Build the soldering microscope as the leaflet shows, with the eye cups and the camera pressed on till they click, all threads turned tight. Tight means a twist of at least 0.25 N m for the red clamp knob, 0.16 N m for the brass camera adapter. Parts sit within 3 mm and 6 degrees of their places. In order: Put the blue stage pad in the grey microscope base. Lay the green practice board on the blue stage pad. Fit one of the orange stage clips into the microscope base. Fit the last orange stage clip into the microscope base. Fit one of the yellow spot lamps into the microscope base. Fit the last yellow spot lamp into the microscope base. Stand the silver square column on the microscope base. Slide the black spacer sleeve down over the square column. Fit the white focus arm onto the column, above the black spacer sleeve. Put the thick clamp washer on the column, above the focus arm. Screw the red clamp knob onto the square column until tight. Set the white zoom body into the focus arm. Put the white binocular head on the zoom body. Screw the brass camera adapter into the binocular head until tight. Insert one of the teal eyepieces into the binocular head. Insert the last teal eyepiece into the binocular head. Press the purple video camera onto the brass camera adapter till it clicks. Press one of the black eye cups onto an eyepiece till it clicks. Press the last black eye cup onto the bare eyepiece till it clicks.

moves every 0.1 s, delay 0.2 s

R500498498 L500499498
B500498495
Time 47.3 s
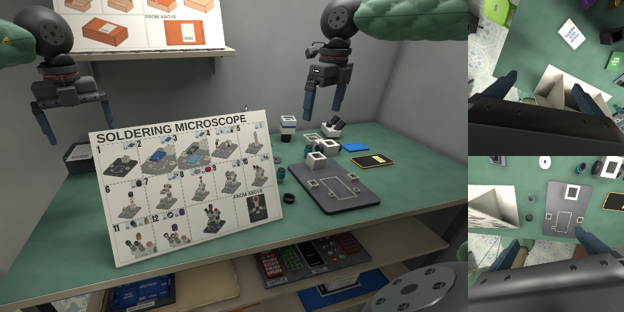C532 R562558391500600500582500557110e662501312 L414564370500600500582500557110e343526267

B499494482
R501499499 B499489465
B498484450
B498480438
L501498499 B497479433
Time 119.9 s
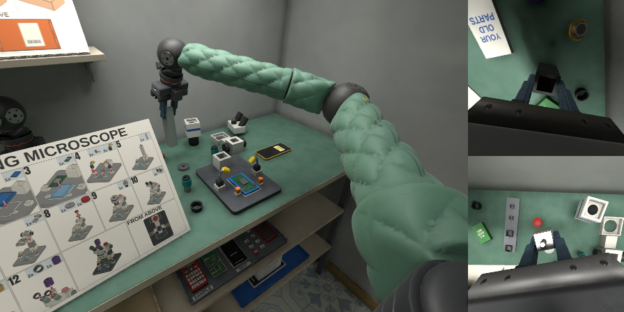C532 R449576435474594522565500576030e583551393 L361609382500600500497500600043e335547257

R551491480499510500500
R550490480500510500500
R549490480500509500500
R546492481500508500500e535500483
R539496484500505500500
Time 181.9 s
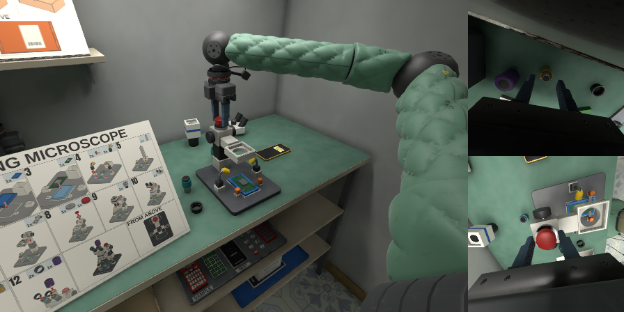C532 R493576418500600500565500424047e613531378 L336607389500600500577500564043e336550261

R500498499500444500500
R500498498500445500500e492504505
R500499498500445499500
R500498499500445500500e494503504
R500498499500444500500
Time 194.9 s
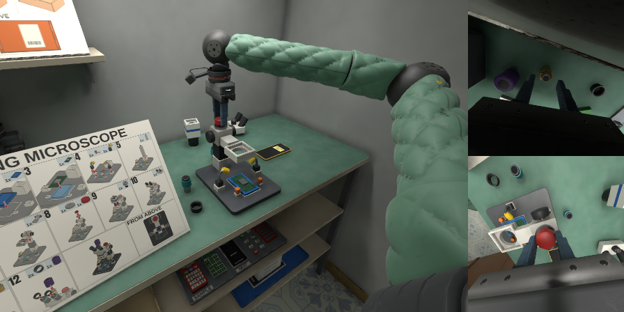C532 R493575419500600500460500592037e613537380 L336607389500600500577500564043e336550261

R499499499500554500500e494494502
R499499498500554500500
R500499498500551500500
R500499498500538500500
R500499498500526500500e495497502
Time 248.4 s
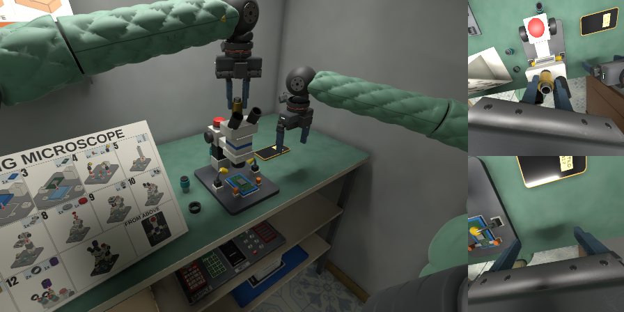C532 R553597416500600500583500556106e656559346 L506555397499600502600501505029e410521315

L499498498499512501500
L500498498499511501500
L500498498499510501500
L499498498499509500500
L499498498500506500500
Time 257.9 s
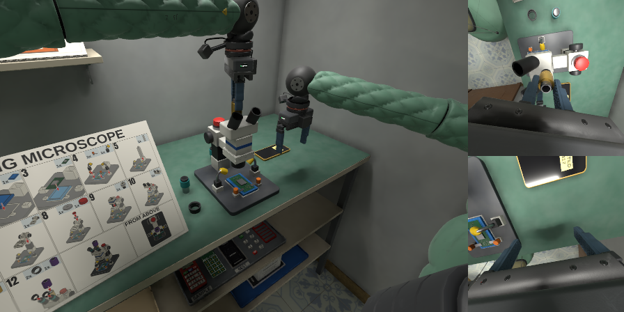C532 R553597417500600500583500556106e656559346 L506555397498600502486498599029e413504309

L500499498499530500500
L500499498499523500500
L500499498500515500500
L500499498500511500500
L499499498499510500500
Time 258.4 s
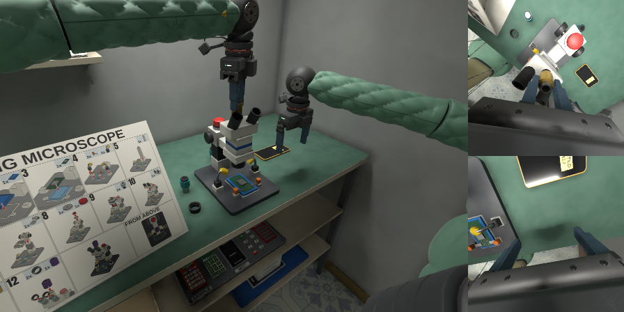C532 R553597417500600500583500556106e656559346 L506555397498600502542499591029e412508311

L499499498499510500500
L500499498499512500500
L500499498499519500500
L500499498499526500500
L499499498499529500500
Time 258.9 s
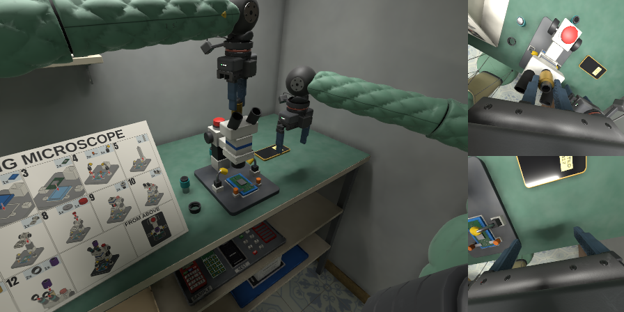C532 R553597417500600500583500556106e656559346 L506555397498600502560499580029e412510312

L500499498499531500500
L500499498499531500500
L500499498499530501500
L500499498499522500500
L500498498500495500500
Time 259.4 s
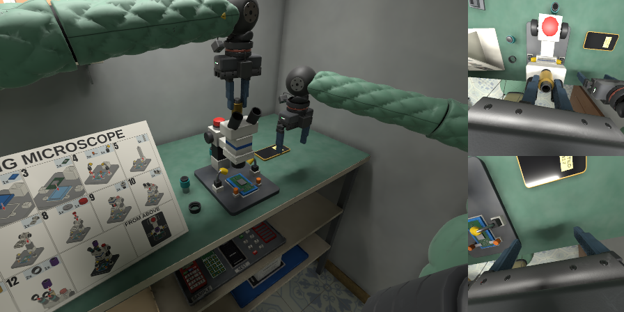C532 R553597417500600500583500556106e656559346 L506555397499600502590500544029e411515313

hold
hold
hold
hold
L499498498500506500500
L499498498500513500500
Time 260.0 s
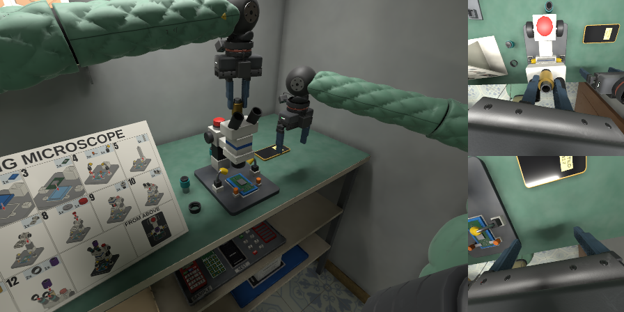C532 R553597417500600500583500556106e656559346 L506555397498600502594501533029e411515314

L499498498500516500500
L500498498500516500500
L500498498500510500500
L500498498500504500500
hold
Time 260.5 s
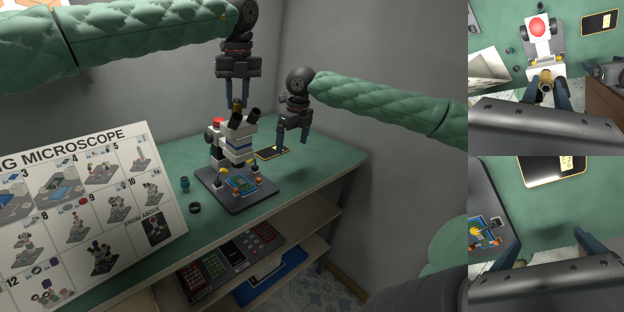C532 R553597417500600500583500556106e656559346 L506555397499600502599501514029e411517314

hold
hold
hold
L500498498
hold
hold
L500498498500501500511
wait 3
R497498502500499500500 L500494498
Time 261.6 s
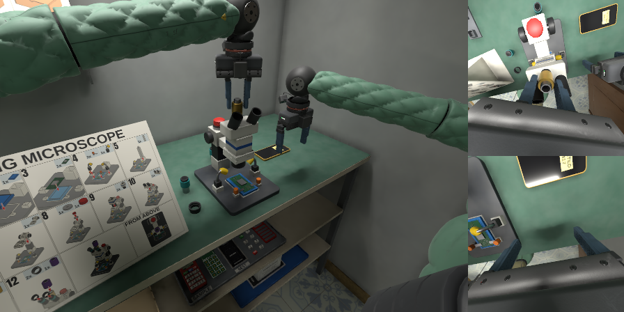C532 R553597416500600500583500556106e656559346 L506555397498600502599501511035e411517314

R491498509500497500500 L500486498
R484498516500490500460 L499478498
R478497521500479500460 L498472496
R475497524500470500460 L492474490
R476497523501464500460 L482481481
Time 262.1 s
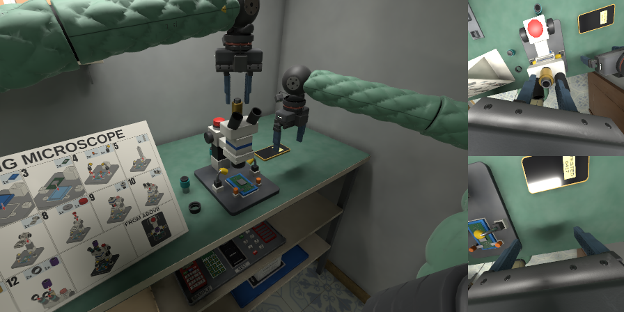C532 R549597420500600500579500562106e653557350 L506550397498600502599501510040e411515314

R476497521501461500463 L472488472
R475497519501460500500e474490523 L465494464499500499500
R474497519500460500500e474489522 L461497460
R473496518500460500500e472490523 L459499460e457503479
R472497516500460500500e471492522 L460499460499500500500
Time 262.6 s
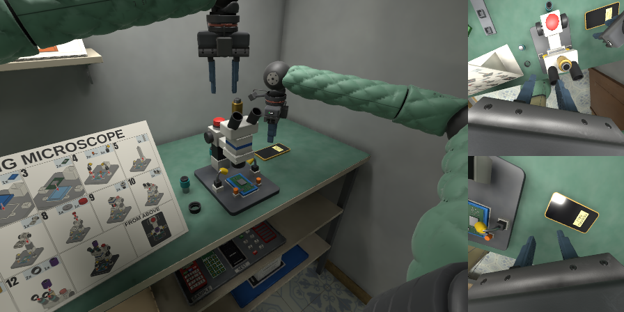C532 R537597433500600500526500597043e641553362 L496542386499600502599501510040e399511307

R471497514501459500500 L461499459
R471498511501460500500 L461499460
R469498508500460501500 L461499461498500500500
R468497505500460501500 L465501465
R468497502500460500500e471494517 L471504470e472510481
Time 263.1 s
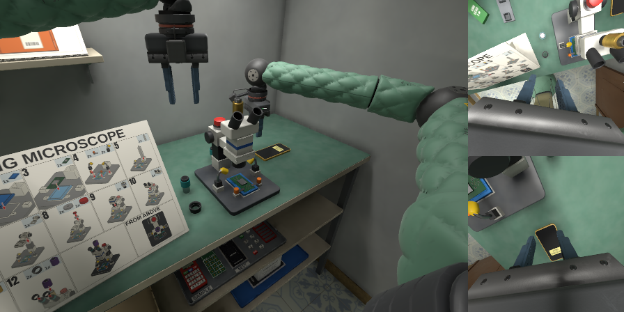C532 R523596441501600500455500589043e628548372 L475542366499600501599501510040e375512293

R468498499501459500500e471494516 L480508478e480509486
R468497495501460500500e472496515 L490509489
R469499492500460500500e473499514 L497508495
R468499491500460500500e472498514
R469501490500462500500e475500512 L500500498
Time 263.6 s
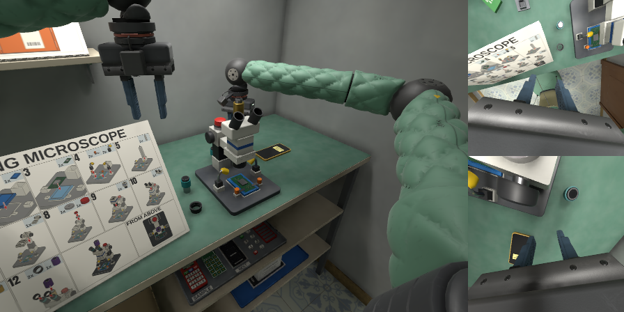C532 R506596443500600500407500536043e616545380 L463545354500600500600500510040e362515283

R470502489500463501500e475503512
R472508490500468501500e476504511
R475515491500477500500
R481517493500486500500
R490515496501493500500
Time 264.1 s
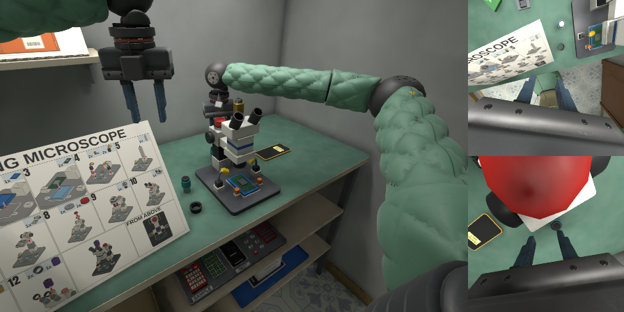C532 R490598438500600500405500469043e605545385 L462547353499600500599501510040e361515282

R497510498
hold
hold
hold
hold
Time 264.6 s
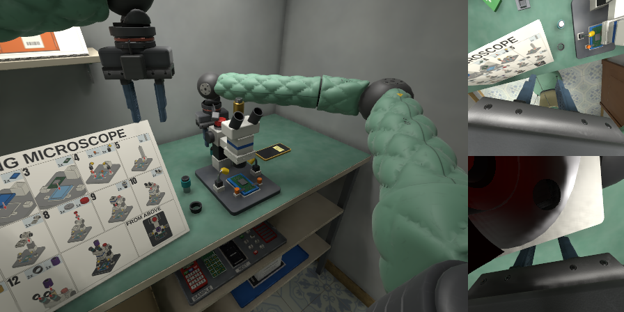C532 R485605437500600500410501456043e601547386 L463547353499600500599501510040e362515282

R500498499
hold
R501498499 L500499499
hold
hold
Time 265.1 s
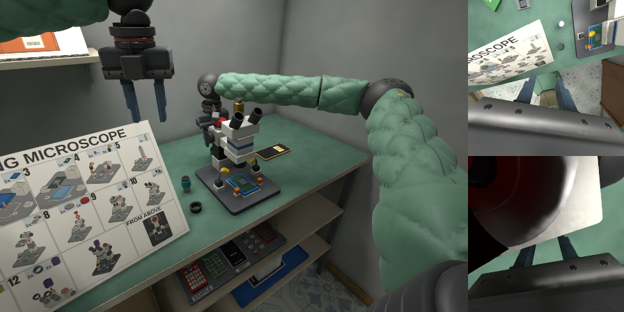C532 R485605437500600500410500456043e601547386 L463547353499600500599501510040e362515282

hold
R499505499
R499513499499500501500
R500517498
R500517498
R500513498
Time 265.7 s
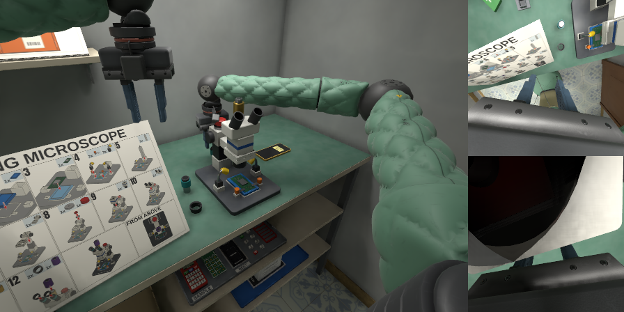C532 R485608437500600500410500456043e601548387 L462547353499600500599501510040e362515283

R500507499e493502503
R500503499
hold
hold
R500498499500500500476
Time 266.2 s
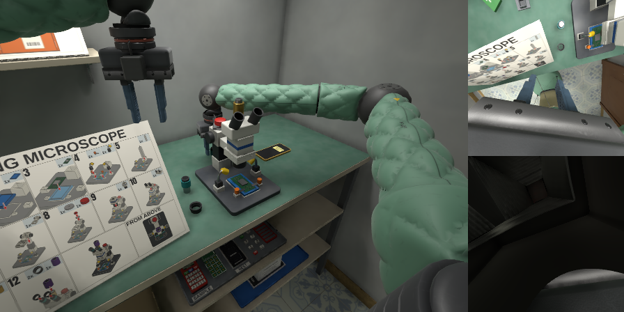C532 R485615437499600499410499456043e601550387 L462547353499600500599501510040e361515282

hold
hold
hold
hold
hold
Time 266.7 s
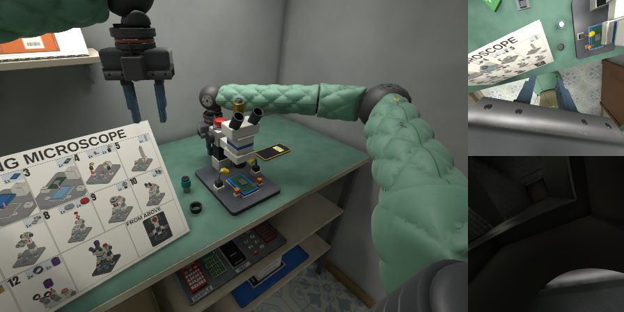C532 R485615437499600499410499456028e601550387 L462547353499600500599501510040e362516282

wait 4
R499497498
hold
hold
hold
R499492499501498500500
R498483499501495500500
R494469500500491499500
R489458499500490499500
